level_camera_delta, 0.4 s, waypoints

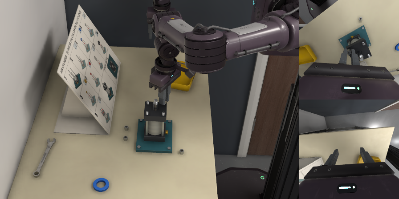R 62 1049 1631, 0 100 0, 100 0 -4, 69. L 64 996 1171, 0 100 0, -59 0 -81, 12. Base. Camera 1995, 1 65 76, 100 -2 0

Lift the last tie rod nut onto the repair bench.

R500500500 L500482509500550500488 B500500500
